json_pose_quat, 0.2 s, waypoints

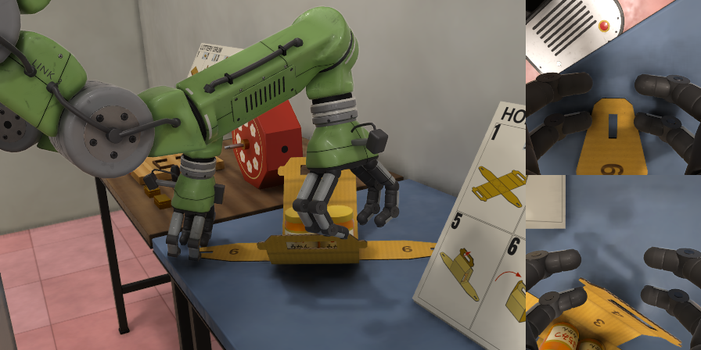R 360 -247 117, 0 -20 -98, -100 -1 0, 47, tips 18 -32 131, 18 31 131, -18 31 131, -18 -31 131. L 254 85 2, -16 13 -98, 62 78 0, 31, tips 18 24 131, 18 -24 130, -18 -26 130, -18 26 130. Base. Camera -110 -845 439, 47 83 -29, 86 -51 -8
{"right": {"position": [0.360, -0.247, 0.117], "rotation": [0.073, 0.708, -0.699, 0.072], "gripper": 0.047, "thumb": [0.018, -0.032, 0.131], "index": [0.018, 0.031, 0.131], "middle": [-0.018, 0.031, 0.131], "ring": [-0.018, -0.031, 0.131]}, "left": {"position": [0.254, 0.085, 0.002], "rotation": [0.096, -0.329, -0.939, -0.035], "gripper": 0.031, "thumb": [0.018, 0.024, 0.131], "index": [0.018, -0.024, 0.130], "middle": [-0.018, -0.026, 0.130], "ring": [-0.018, 0.026, 0.130]}, "base": [0.000, 0.000, 0.000]}

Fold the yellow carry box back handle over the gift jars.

{"right": {"index": [0.018, 0.032, 0.131]}, "left": {"position": [0.253, 0.086, -0.001], "rotation": [0.099, -0.329, -0.939, -0.035], "gripper": 0.029, "thumb": [0.018, 0.023, 0.129], "index": [0.018, -0.020, 0.128], "middle": [-0.018, -0.022, 0.129], "ring": [-0.018, 0.022, 0.129]}}
